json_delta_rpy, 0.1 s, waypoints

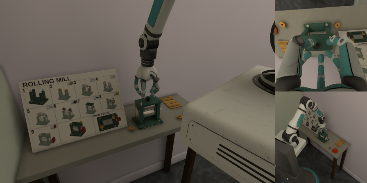R 573 -83 985, 6 -1 -100, 95 30 5, 34, tips 0 -35 147, 34 -11 146, 12 16 147, -12 17 147, -37 -12 146. Base. Camera 45 405 1364, 68 -57 -46, -64 -77 0

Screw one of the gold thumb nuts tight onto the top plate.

{"arm": {"position": {"x": 0.2, "y": 27.6, "z": 5.3}, "rotation": {"roll": -2.1, "pitch": -4.7, "yaw": 7.5}, "thumb": {"thumb_x": 0.0, "thumb_y": -0.1, "thumb_z": 0.0}, "index": {"index_x": 0.1, "index_y": -0.1, "index_z": -0.1}, "middle": {"middle_x": 0.3, "middle_y": 0.2, "middle_z": 0.0}, "ring": {"ring_x": 0.0, "ring_y": -0.7, "ring_z": 0.0}, "little": {"little_x": -0.1, "little_y": -0.1, "little_z": -0.1}}, "base": {"forward": 0.2, "left": 0.4, "turn_left": 0.0}}
